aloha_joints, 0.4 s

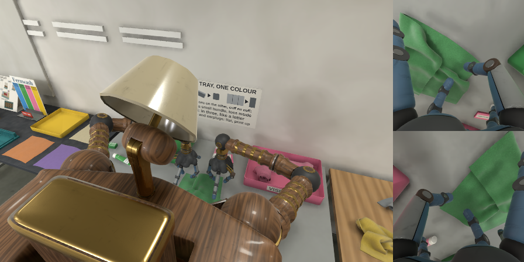R joints 31 79 -95 102 78 -87 -20, 644 -47 888, -1 0 -100, -5 100 0, 41, tips 0 -30 179, 146 0 158, 0 30 179, -146 0 157. L joints 42 90 -105 111 85 -76 -30, 620 147 889, -1 0 -100, 18 98 0, 40, tips 0 30 179, 143 0 160, 0 -30 179, -146 0 157. Torso joints 314. Base. Camera -249 -229 1908, 75 27 -60, 34 -94 -1
[0.724, 1.571, -1.838, 1.933, 1.477, -1.324, -0.530, 0.21, 0.000, 0.030, 0.179, 0.143, 0.000, 0.160, 0.000, -0.030, 0.179, -0.146, 0.000, 0.157, 0.534, 1.378, -1.664, 1.786, 1.363, -1.521, -0.351, 0.21, 0.000, -0.030, 0.179, 0.146, 0.000, 0.158, 0.000, 0.030, 0.179, -0.146, 0.000, 0.157, 0.314, 0.000, 0.000, 0.000]

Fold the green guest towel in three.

[0.678, 1.556, -1.841, 1.789, 1.493, -1.307, -0.554, 0.21, 0.000, 0.030, 0.179, 0.147, 0.000, 0.157, 0.000, -0.031, 0.179, -0.146, 0.000, 0.158, 0.434, 1.384, -1.656, 1.579, 1.373, -1.485, -0.472, 0.21, 0.000, -0.030, 0.179, 0.146, 0.000, 0.157, 0.000, 0.030, 0.179, -0.146, 0.000, 0.158, 0.313, 0.000, 0.000, 0.000]
